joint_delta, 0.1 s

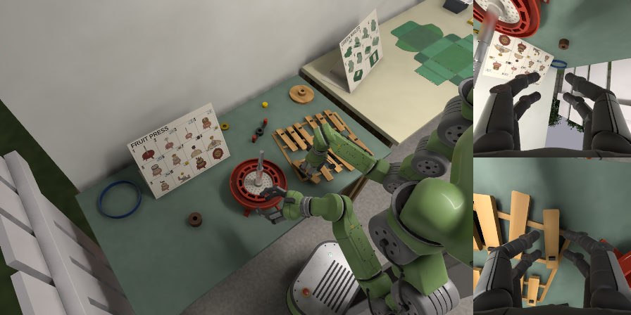R joints -7 1 -3 108 130 133 56, 416 -160 24, 1 -1 -100, 15 99 -1, 36, tips 18 -26 147, 18 26 146, -18 26 146, -18 -26 147. L joints -23 -48 33 128 -13 -81 -17, 431 197 232, 80 25 -54, -39 91 -15, 39, tips 19 27 147, 18 -28 147, -18 -27 146, -18 27 146. Torso joints 779. Base. Camera 201 627 1220, 36 -43 -83, -77 -63 0

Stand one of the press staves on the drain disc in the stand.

R500502497495506490507501t500500500i500500500m500500500r500500500 L525485493516502527495499t500500500i500500500m500500500r500500500
